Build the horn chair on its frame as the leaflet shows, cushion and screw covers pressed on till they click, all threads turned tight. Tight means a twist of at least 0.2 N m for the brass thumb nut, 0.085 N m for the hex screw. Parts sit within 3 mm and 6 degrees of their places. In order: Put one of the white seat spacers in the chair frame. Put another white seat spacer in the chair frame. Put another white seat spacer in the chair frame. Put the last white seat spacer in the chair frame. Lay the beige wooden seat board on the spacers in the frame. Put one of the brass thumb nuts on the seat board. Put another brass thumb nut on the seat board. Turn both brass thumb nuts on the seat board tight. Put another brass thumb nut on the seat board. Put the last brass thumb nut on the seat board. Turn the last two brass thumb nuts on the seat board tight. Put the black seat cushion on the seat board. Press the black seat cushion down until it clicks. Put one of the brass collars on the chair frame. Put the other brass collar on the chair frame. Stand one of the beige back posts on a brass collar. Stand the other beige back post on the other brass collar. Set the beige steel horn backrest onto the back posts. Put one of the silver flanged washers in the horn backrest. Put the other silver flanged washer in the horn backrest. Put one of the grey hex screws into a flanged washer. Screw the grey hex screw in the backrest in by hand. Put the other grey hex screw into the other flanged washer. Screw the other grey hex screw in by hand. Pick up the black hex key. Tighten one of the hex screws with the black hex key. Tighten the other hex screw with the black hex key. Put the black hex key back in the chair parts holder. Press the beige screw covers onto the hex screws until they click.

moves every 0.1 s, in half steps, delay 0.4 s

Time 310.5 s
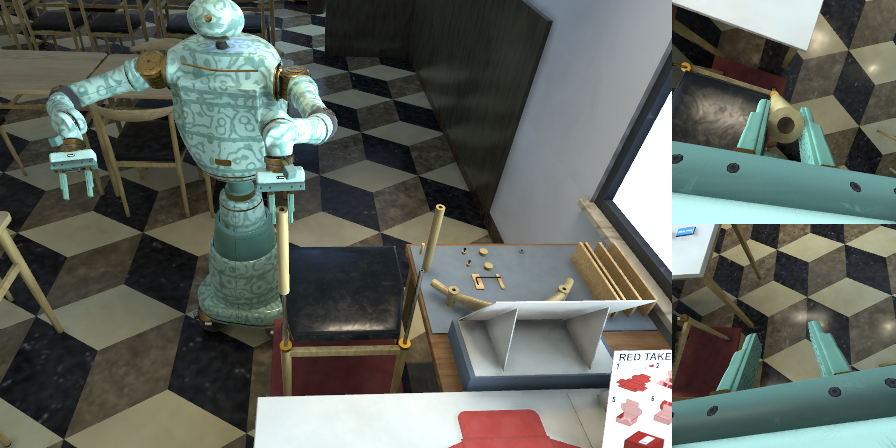C541 R332711516522567429404501471051e285687618 L479692469505594466401500485029e501666551

L500590500
L500592502
L500592502
L500592500
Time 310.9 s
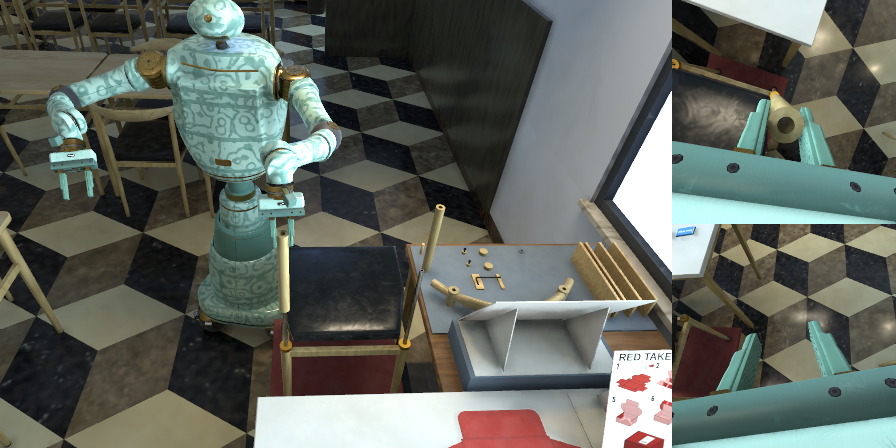C541 R332711516522567429404501471051e285687618 L479712469505594466401500485029e504677553

L500590500
L500586500
L500572500
L500552500
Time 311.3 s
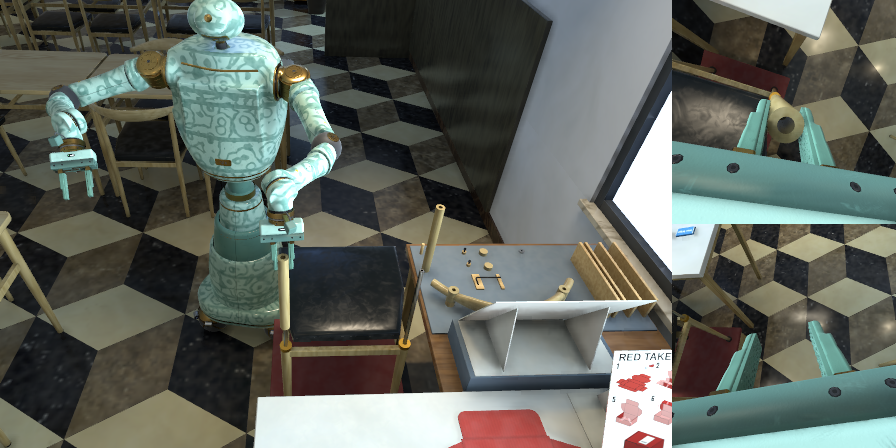C541 R332711517522567429404501471051e285687618 L479732469505594465401500485029e504687555

L500524498
L500506500
hold
hold
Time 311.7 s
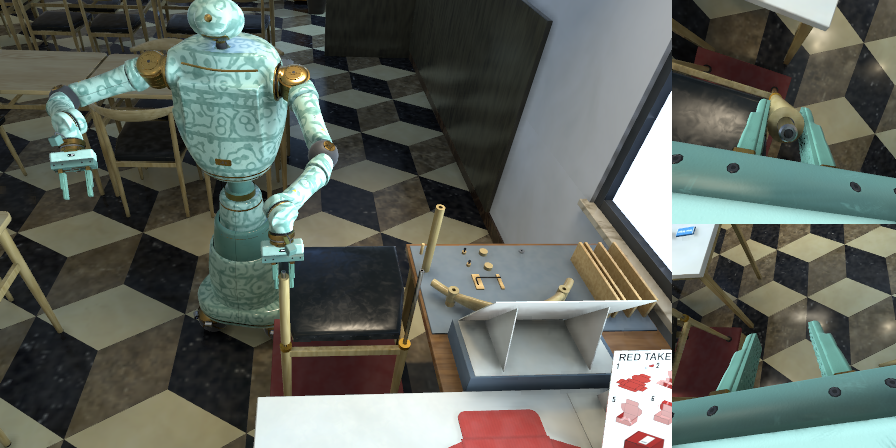C541 R332711517522567429404501471051e285687618 L479748469505594465401500485029e502693556

L500498498
L500502498
L500508498
L500512498500500500500
L500510498
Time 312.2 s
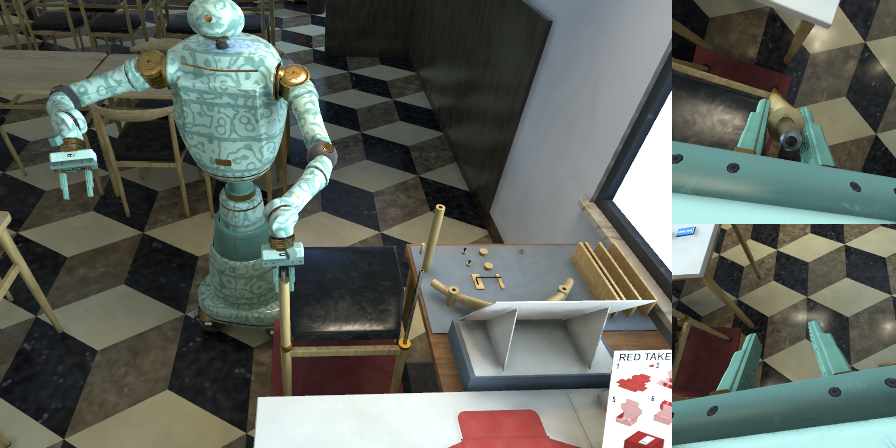C541 R332711517522567429404501471051e285687618 L479749469505594466401500486029e502693556

L500508498
L500500500
hold
hold
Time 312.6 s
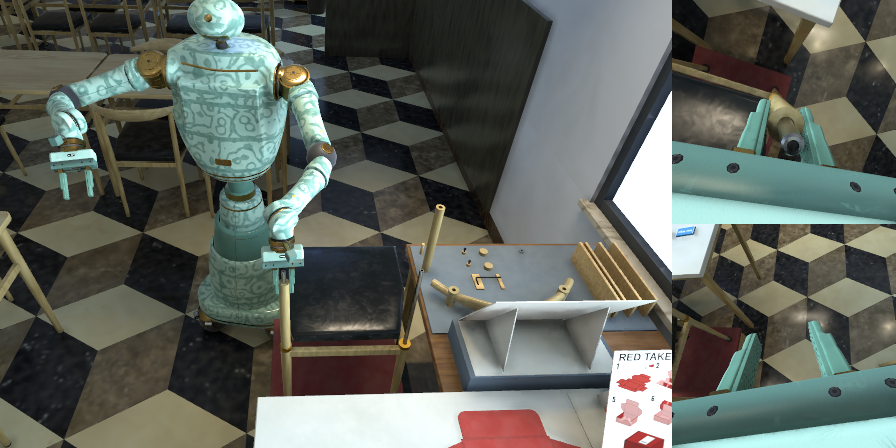C541 R332711517522567429404501471051e285687618 L479751469505594465401500486029e501694556

hold
hold
hold
hold
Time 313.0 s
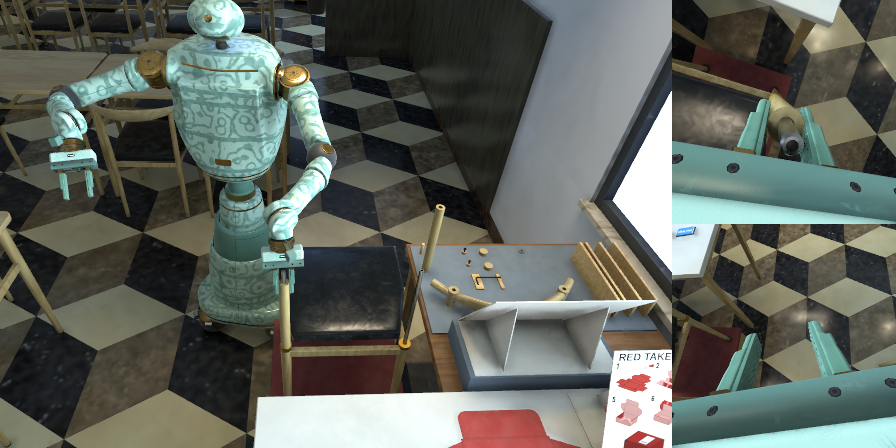C541 R332711517522567429404501471051e285687618 L479751469505594465401500486029e501694556

hold
hold
hold
L500500500500500500516
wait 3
L500494502
L500470500
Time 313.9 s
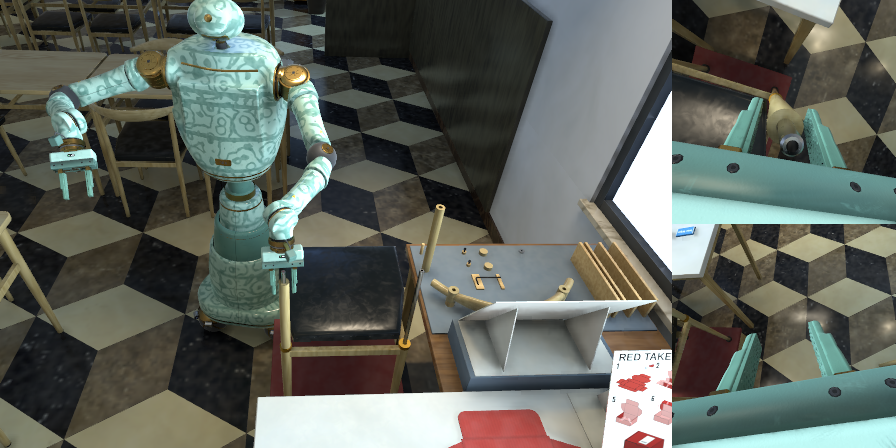C541 R332711516522567429404501471051e285687618 L479751469505594465401500486045e501694556

R500496500 L500438500
R500494502 L500412500
R500492502 L504398503
R500492502 L522398517502498500500
R500494500 L546408533502492500500
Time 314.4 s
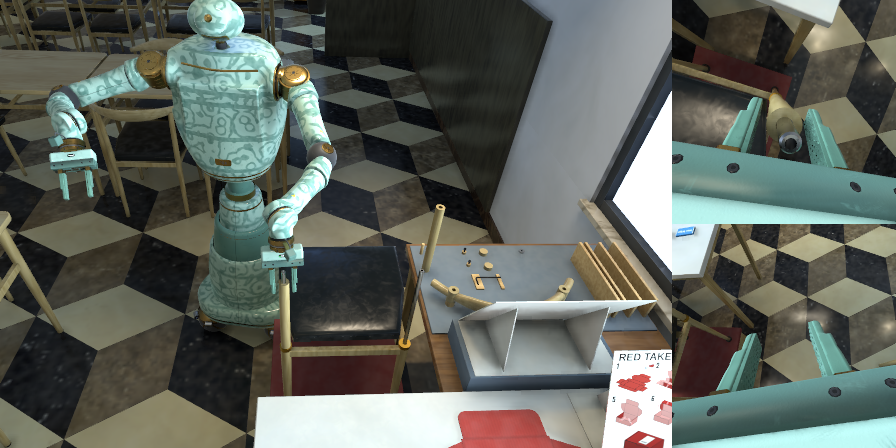C541 R332711516522567429404501471051e285687618 L479747469505594465401500486045e503692556

R502492500 L575430550500478500500
R502492502 L596456563500462500500
R502492502 L603474570502454500500
R500492502 L604484572502452500503
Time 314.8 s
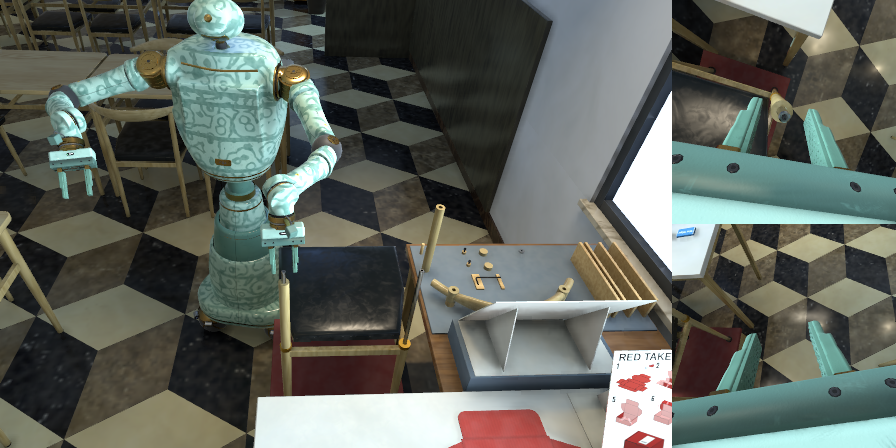C541 R331710516522567429404501471051e285686618 L482726471506594465401500484045e510684556

R500492502 L606488573502452500500
R500492502 L606490573502454500500
R500490502 L608494573502456500500
R500490502 L608496573502456500500
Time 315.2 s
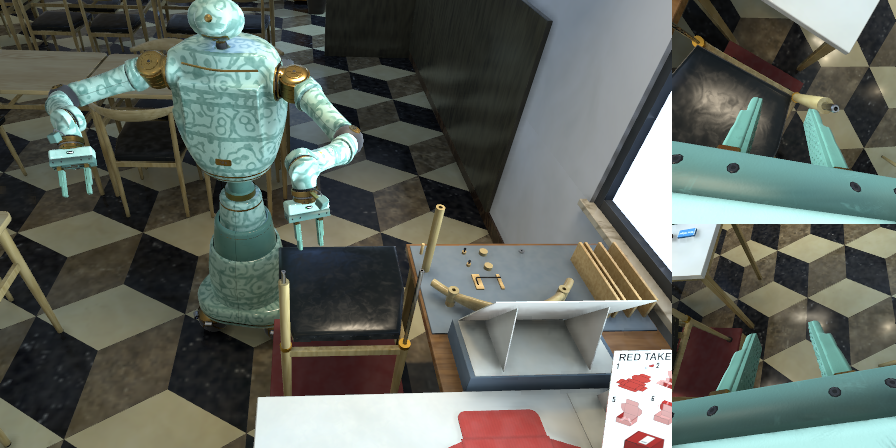C541 R332708517522566429404501471051e285686618 L502717484515593468409500458045e527681567

R500490502 L606498573502458500500
R498492502 L606498573502460500500
R498492502 L604500572502462500500
R499494504 L602500572502464500500
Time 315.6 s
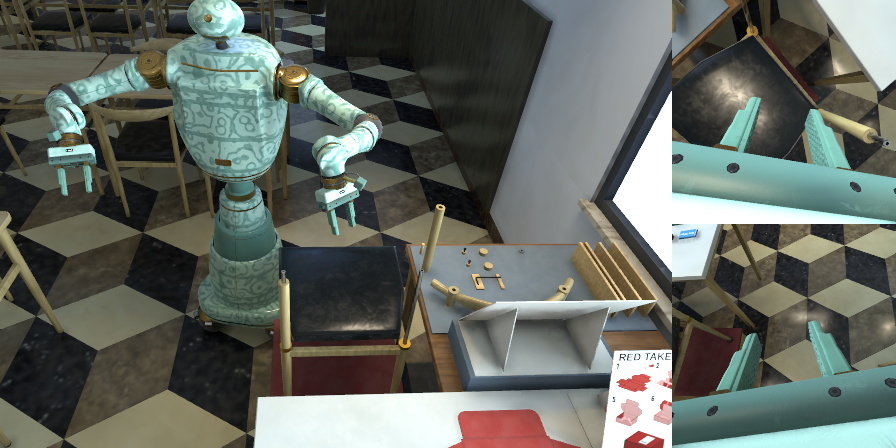C541 R332706517522567429404501471051e285685618 L525715499525593474428500430048e540677581

R499498504 L602500572502466500500
R497500506 L605500570502468500500
R497502506 L605502570500472500500
R499504504 L603504570500476500500
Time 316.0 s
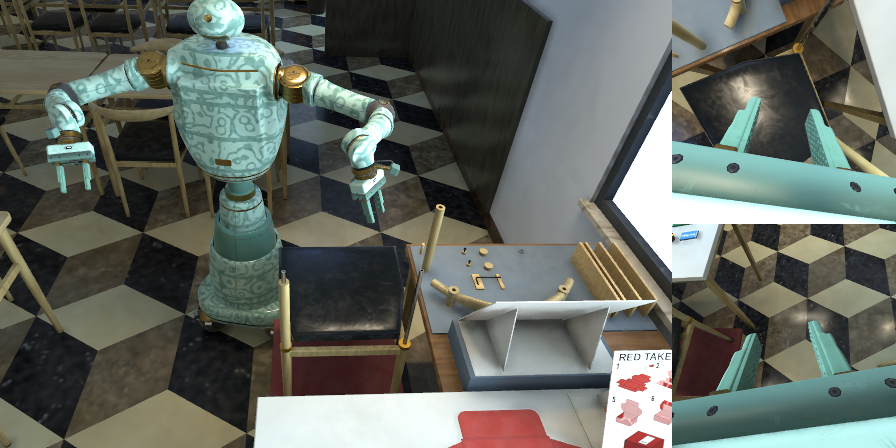C541 R331705517522567429404501471051e284684618 L548714515531594483452500412048e549672595

R500504502 L603506570500478500500
R500504502 L601510568500480500500
L601518566500486500500
R500502502 L596526561500490500500
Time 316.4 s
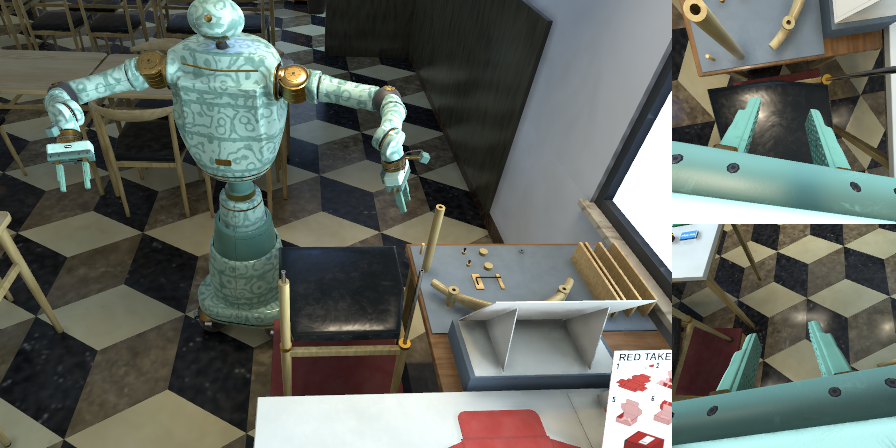C541 R331705518522567429404501471051e284684619 L570715530534594491473500404048e553666609

R500502502 L572534545500494500500
R500502502 L545542527
L520530513
hold
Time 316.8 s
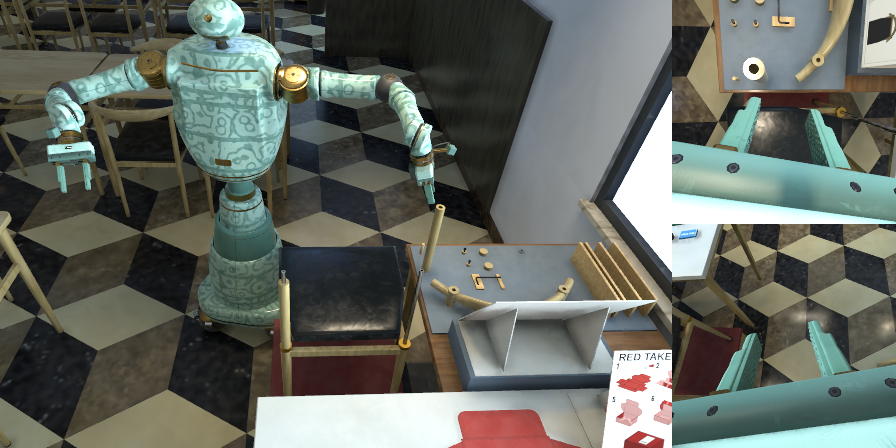C541 R331706518522567429404501471051e284684619 L593718544534594495485500401048e554662617

hold
hold
hold
hold
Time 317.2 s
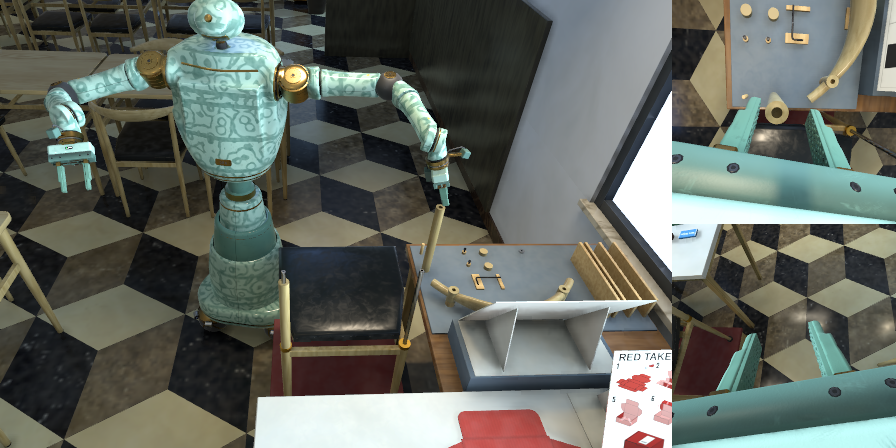C541 R331706518522567429404501471051e284684619 L601725549534594496487500401048e555662618

L500500498
hold
L500500498
L500500500
hold
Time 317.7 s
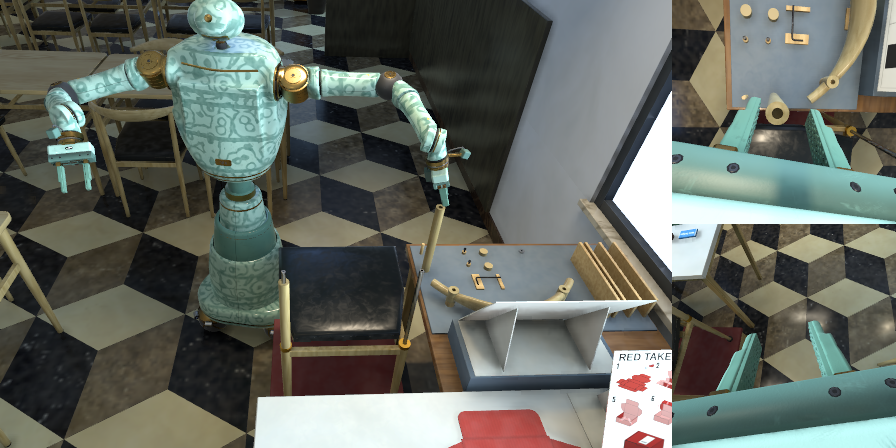C541 R331706518522567429404501471051e284684619 L601725549534594496487500401048e555662617

hold
L499524506
L497548510
L497556508
L497552506
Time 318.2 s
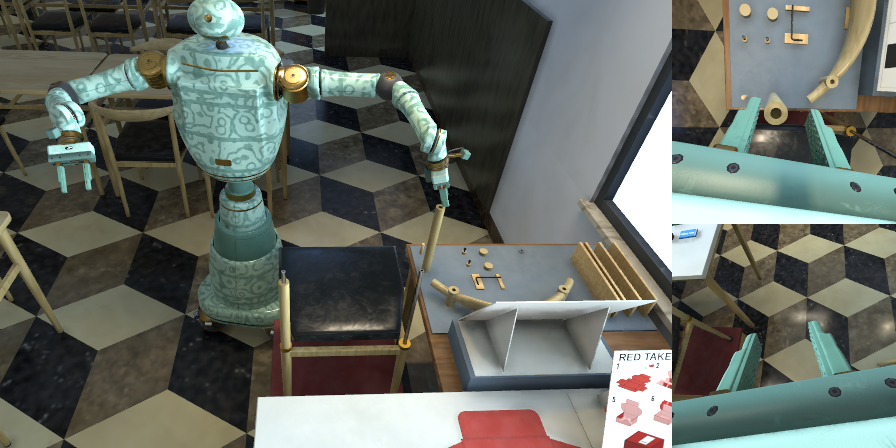C541 R331706518522567429404501471051e284684619 L601725549534594496487500401048e555662617

L498548502
L500540502
L500524500
L500508500500500500460
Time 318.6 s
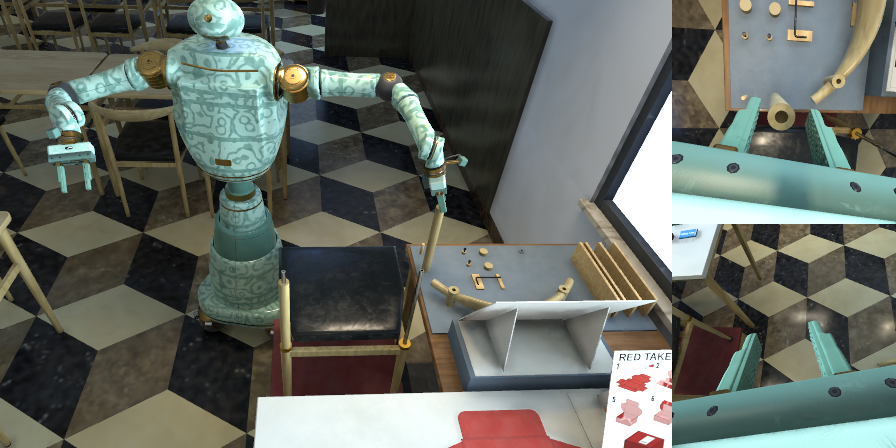C541 R331706518522567429404501471051e284684619 L601735550534594496487500401048e554663616

L498500502500500500460
L498498502500500500460
hold
L500494500
